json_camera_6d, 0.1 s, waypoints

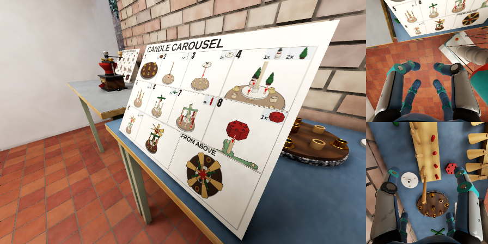R 520 -97 114, 0 89 45, -99 -6 13, 126, tips 0 -72 123, 72 0 123, 0 72 123, -72 0 123. L -213 -170 128, 3 80 60, 99 7 -13, 40, tips 0 27 123, 27 0 123, 0 -27 123, -27 0 123. Base. Head 8 27. Camera 1004, 0 -89 -46
{"right": {"position": [0.520, -0.097, 0.114], "rotation": [-0.143, 0.450, -0.881, -0.990, -0.064, 0.128], "gripper": 0.126, "thumb": [0.000, -0.072, 0.123], "index": [0.072, 0.000, 0.123], "middle": [0.000, 0.072, 0.123], "ring": [-0.072, 0.000, 0.123]}, "left": {"position": [-0.213, -0.170, 0.128], "rotation": [0.143, -0.597, 0.789, 0.989, 0.066, -0.129], "gripper": 0.040, "thumb": [0.000, 0.027, 0.123], "index": [0.027, 0.000, 0.123], "middle": [0.000, -0.027, 0.123], "ring": [-0.027, 0.000, 0.123]}, "base": [0.000, 0.000, 0.000], "head": [0.143, 0.473]}

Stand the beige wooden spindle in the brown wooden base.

{"right": {"position": [0.511, -0.108, 0.134], "rotation": [-0.143, 0.451, -0.881, -0.990, -0.065, 0.128], "gripper": 0.109, "thumb": [0.000, -0.061, 0.123], "index": [0.060, 0.000, 0.123], "middle": [0.000, 0.060, 0.123], "ring": [-0.060, 0.000, 0.123]}, "left": {"position": [-0.213, -0.169, 0.128], "rotation": [0.142, -0.593, 0.793, 0.990, 0.065, -0.128], "gripper": 0.040, "thumb": [0.000, 0.027, 0.124], "index": [0.027, 0.000, 0.124], "middle": [0.000, -0.027, 0.124], "ring": [-0.027, 0.000, 0.124]}, "base": [0.000, 0.000, 0.000], "head": [0.143, 0.473]}
